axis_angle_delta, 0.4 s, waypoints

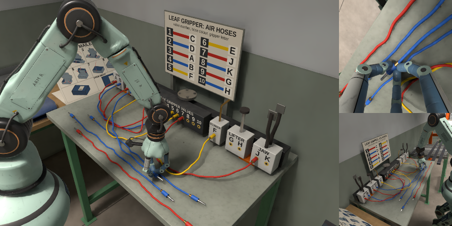R 332 -214 29, -10 -1 -99, 97 20 -10, 8, tips 0 -15 145, 8 7 143, -6 7 142. Base. Camera -135 -771 752, 59 60 -54, 71 -70 0

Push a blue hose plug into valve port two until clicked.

position: 1.8 5.6 7.9; rotation: -0.13 -0.27 0.95 15.8; gripper: 0.0; thumb: 0.0 1.5 -0.7; index: -1.2 -1.0 -0.9; middle: 1.1 -1.0 -0.9
base: 0.0 0.0 0.0
